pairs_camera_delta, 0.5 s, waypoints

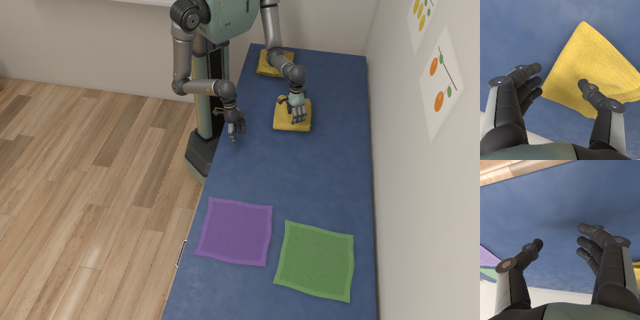R -16 -119 1692, 17 79 59, 32 -61 72, 55, tips 0 -37 145, 23 36 146, 0 36 147, -23 36 147. L 258 -213 1747, 3 69 72, -37 -66 65, 59, tips 0 39 145, 23 -37 147, 0 -38 147, -23 -38 147. Base. Camera 2071, 0 -64 -77

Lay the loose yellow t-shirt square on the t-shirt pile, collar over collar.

R: position x=+0 y=+1 z=+0 grip=+1 thumb thumb_x=+0 thumb_y=+0 thumb_z=+0 index index_x=+0 index_y=+0 index_z=+0 middle middle_x=+0 middle_y=+0 middle_z=+0 ring ring_x=+0 ring_y=+0 ring_z=+0 | L: position x=-11 y=+27 z=-7 rotation rx=+3.6 ry=+17.5 rz=+22.5 grip=+1 thumb thumb_x=+0 thumb_y=+1 thumb_z=+0 index index_x=+0 index_y=-1 index_z=+0 middle middle_x=+0 middle_y=-1 middle_z=+0 ring ring_x=+0 ring_y=-1 ring_z=+0 | base forward=+0 left=+0 turn_left=+0.0
